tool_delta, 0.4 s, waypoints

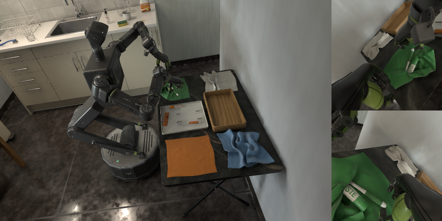R -69 991 1316, 0 100 -1, 91 0 41, 26, tips 16 16 110, 17 70 108, 6 44 74, -10 40 66, -21 39 59. L -153 915 1478, -9 100 0, -96 -9 25, 25, tips 15 -27 124, 21 -67 125, 4 -67 125, -12 -67 121, -27 -69 109. Base. Camera 1029, -10 66 74, 99 15 0

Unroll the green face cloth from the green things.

R506499500500500504494t500506497i500497500m500500499r500500499l500500500 L500500500501501499501t500499500r499500500l499502501 B500500500
